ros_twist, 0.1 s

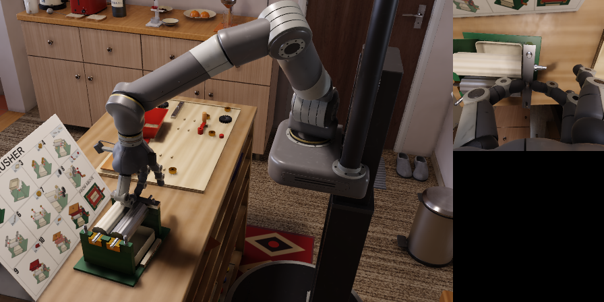R 483 359 123, 1 0 -100, -6 -100 0, 12, tips 0 -20 159, 30 94 176, 0 15 160, -30 95 176. Base. Camera 37 1229 877, 19 -82 -53, -97 -25 4

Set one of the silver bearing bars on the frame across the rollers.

twist: {linear: {x: 0.000, y: 0.000, z: 0.000}, angular: {x: 0.00, y: 0.00, z: 0.00}}
gripper: {position: 0.000}
thumb: {thumb_x: 0.000, thumb_y: -0.060, thumb_z: 0.040}
index: {index_x: 0.000, index_y: 0.000, index_z: 0.000}
middle: {middle_x: 0.000, middle_y: 0.080, middle_z: 0.050}
ring: {ring_x: 0.000, ring_y: 0.000, ring_z: 0.000}
cmd_vel: {linear: {x: 0.000, y: 0.000}, angular: {z: 0.00}}
